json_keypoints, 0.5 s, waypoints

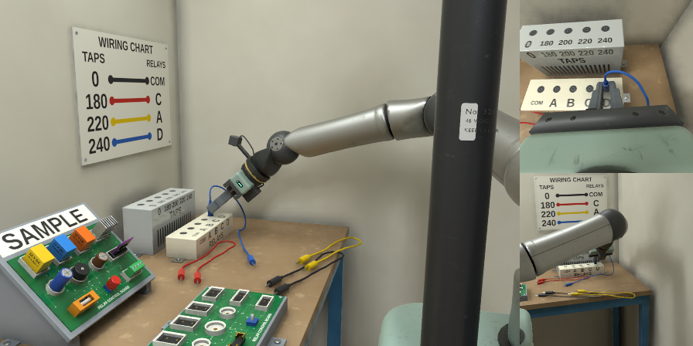R 461 632 69, -6 75 -66, 100 7 0, 11. Base. Camera -525 201 343, 94 30 -18, 30 -95 0
{"arm": {"points": [467.5, 541.3, 147.5, 445.3, 630.6, 68.9, 476.4, 632.8, 68.8]}, "base": [0.0, 0.0, 0.000]}

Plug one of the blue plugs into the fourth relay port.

{"arm": {"points": [467.6, 534.4, 153.9, 438.1, 622.8, 74.9, 484.1, 626.1, 74.9]}, "base": [0.1, 0.0, 0.000]}
